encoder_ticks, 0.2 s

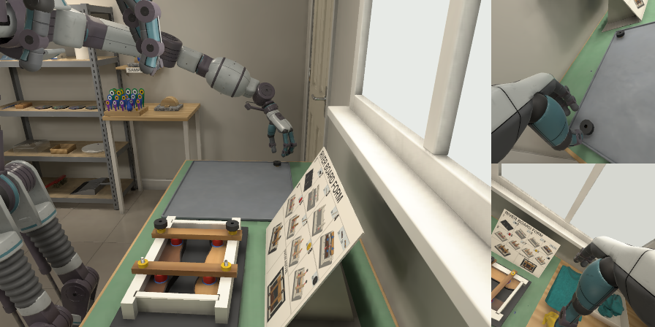R joints 74 94 -43 125 -96 76 -146, 498 -461 532, 0 0 -100, 100 0 0, 119, tips 21 -14 152, 30 130 154, 6 130 155. L joints 79 54 -98 52 135 -43 -68, 770 535 74, -1 -1 -100, -75 66 0, 40, tips 21 -28 153, 34 -88 155, 9 -89 154. Torso joints 560. Base. Camera 699 -873 561, -5 93 -36, 100 5 -1
2886,3117,1557,3475,954,2907,386,119,21,-14,152,30,130,154,6,130,155,2952,2663,930,2642,3581,1560,1278,40,21,-28,153,34,-88,155,9,-89,154,560,0,0,2048

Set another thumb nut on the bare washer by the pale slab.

2886,3118,1556,3475,955,2906,386,119,21,-14,152,30,130,154,6,130,155,2942,2652,942,2610,3583,1559,1268,40,22,-28,153,34,-88,155,9,-89,154,560,0,0,2048
